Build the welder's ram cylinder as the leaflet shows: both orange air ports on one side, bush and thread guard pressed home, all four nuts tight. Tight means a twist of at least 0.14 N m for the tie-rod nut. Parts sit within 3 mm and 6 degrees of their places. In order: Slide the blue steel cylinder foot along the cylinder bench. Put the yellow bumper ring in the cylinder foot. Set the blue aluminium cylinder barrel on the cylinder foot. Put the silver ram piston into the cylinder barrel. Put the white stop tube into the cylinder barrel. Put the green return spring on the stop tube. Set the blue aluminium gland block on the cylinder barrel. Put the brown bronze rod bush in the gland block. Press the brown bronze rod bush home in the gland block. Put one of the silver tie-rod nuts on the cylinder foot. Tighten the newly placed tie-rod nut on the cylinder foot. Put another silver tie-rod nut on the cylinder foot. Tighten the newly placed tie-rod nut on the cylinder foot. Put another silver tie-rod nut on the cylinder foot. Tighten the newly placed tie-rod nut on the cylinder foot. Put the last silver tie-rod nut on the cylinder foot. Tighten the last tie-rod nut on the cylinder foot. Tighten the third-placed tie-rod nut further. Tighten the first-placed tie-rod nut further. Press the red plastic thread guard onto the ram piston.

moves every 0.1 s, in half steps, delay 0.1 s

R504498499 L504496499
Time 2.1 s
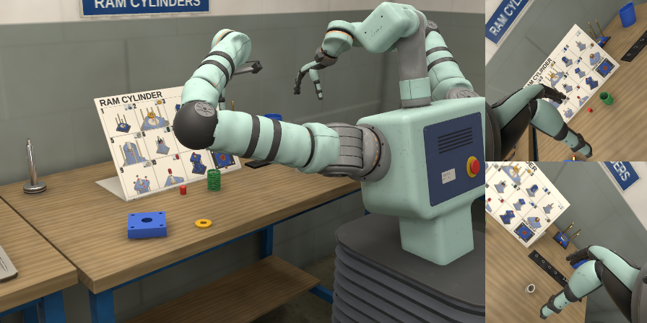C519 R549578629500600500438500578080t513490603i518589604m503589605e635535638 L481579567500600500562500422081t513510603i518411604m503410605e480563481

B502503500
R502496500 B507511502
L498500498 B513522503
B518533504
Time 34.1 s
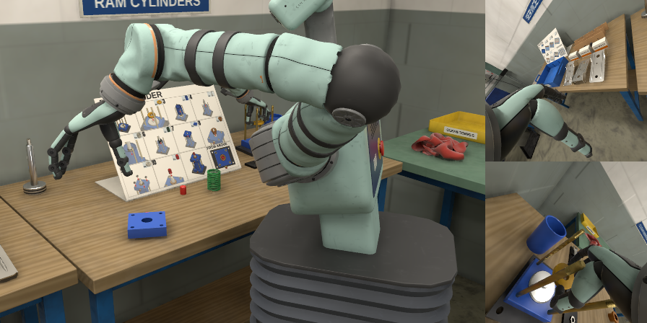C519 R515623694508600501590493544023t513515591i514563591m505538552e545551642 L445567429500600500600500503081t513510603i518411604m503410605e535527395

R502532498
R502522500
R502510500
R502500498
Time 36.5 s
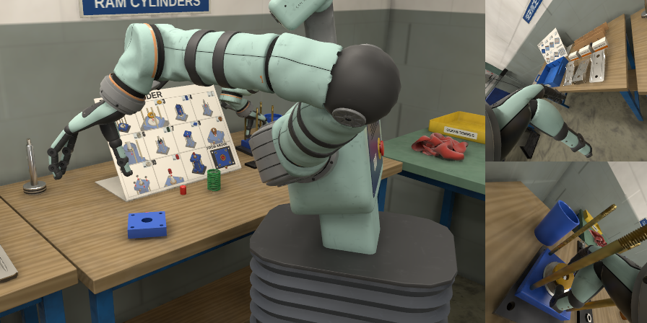C519 R515633694508600500590493543023t514515591i513563591m505538552e542556642 L445567429500600500600500503081t513510603i518411604m503410605e535527395

R500508498
R500504498
hold
hold
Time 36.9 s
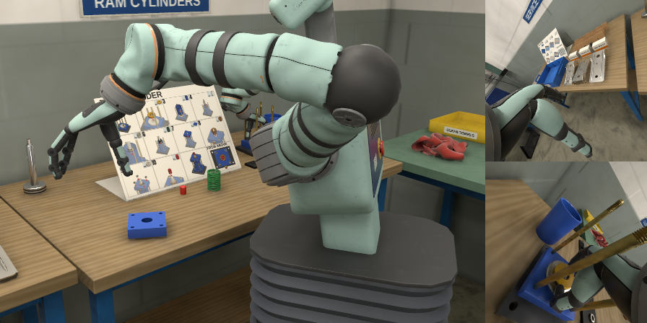C519 R515634694508600501590493543023t514515590i513563591m505538552e541556642 L445567429500600500600500503081t513510603i518411604m503410605e535527395

Rt500502500i500497500
Rt500499500i500499500
Ri500501500
R502496498t499498500i500501500
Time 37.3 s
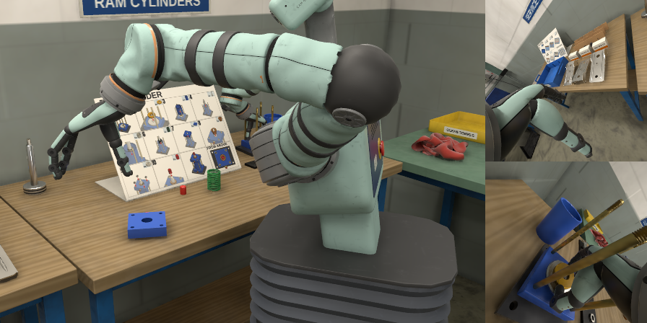C519 R515634694508600501590493543024t514514590i513565592m505538552e541556642 L445567429500600500600500503081t513510603i518411604m503410605e535527395

R502486498t500497500i500502500
R502474500i500502500
R502462500t500497500i500504499
R502450498i500503500m500499504
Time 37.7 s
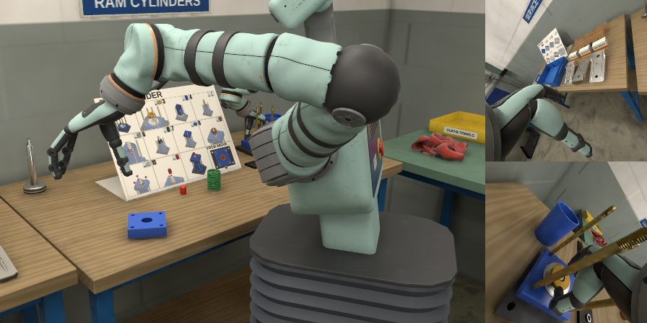C519 R515630694507600501590493543029t513511591i513567591m505538552e543554642 L445567429500600500600500503081t513510603i518411604m503410605e535527395

R502434498t499498500m500499505
R502422498
R502416498m500500505
R502414500m500500505
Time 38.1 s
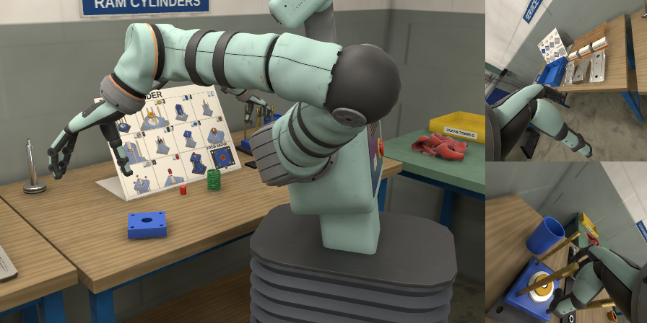C519 R515614694507600501590493543031t513510591i513569591m505537558e547547641 L445567429500600500600500503081t513510603i518411604m503410605e535527395

R502416500m500500505
R502422498
R502436498
R502452498
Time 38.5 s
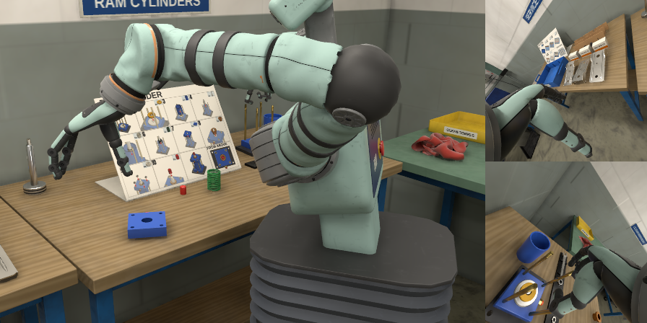C519 R515598694507600500590493543031t513509591i513569591m505537562e550541640 L445567429500600500600500503081t513510603i518411604m503410605e535527395

R502472500
hold
hold
hold
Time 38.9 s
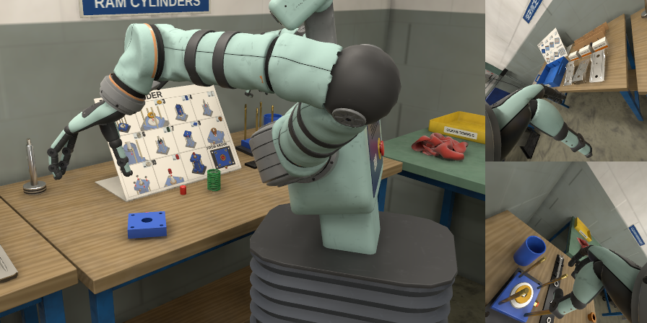C519 R515595694508600500590493543031t513509591i513569591m505537562e550540639 L445567429500600500600500503081t513510603i518411604m503410605e535527395

R502496498
Rt501496503i499506502m500501504
Rt501486508i500519504m499510520
Rt501474508i503532501m498539534
Rt500467499i505531497m498566526
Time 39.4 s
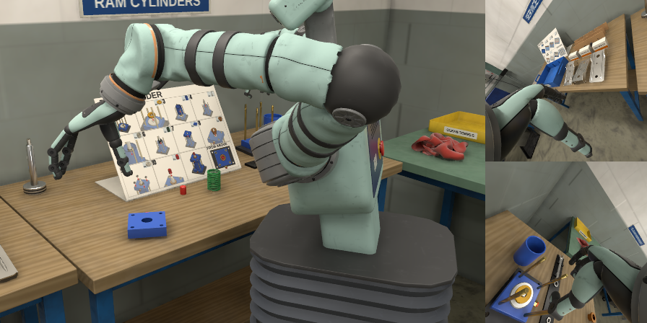C519 R515594694508600500590493543056t514497598i513587596m504546582e549540639 L445567429500600500600500503081t513510603i518411604m503410605e535527395

Rt499472491m499565508
Ri503511495m500542494
hold
Rt500498497
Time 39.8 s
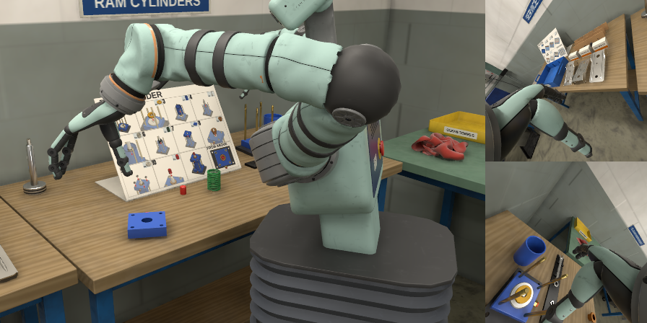C519 R515594694508600500590493543080t513470590i518609590m503609592e549540639 L445567429500600500600500503081t513510603i518411604m503410605e535527395

R503496496t500502502i500499502m500498502
R518496484500496500500t500508507i500492507m500491507
R536496467500492502500t500512509i500489509m500489509
R556496446498488502500t500510507i500488508m500488508
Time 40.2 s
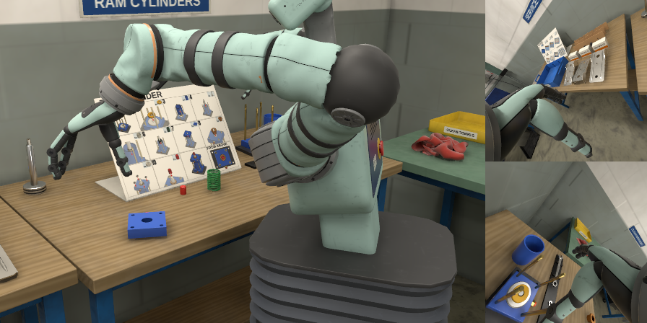C519 R518594691507600501588493546080t513475595i518603595m503603597e557540639 L445567429500600500600500503081t513510603i518411604m503410605e535527395

R566498435498486500500i500488508m500488508
R554500449498490500500t500503502i500489507m500492505
R534500467496494501500t500504502i500495503
R525498477498496500500t500505503i500495502m500496502
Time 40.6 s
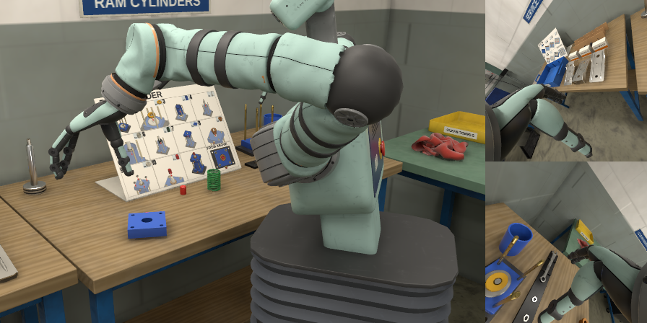C519 R529595680506600501584495554080t513483600i518591603m503592604e575546639 L446567429500600500600500503081t513510603i518411604m503410605e535527395

R523496479500496500500t500507504i500498501e531492488
R525494477500494500500t500503501i500495502m500496501
R527496476498494500500t500501500i500502499m500499500
R527496478498496500500t500502501
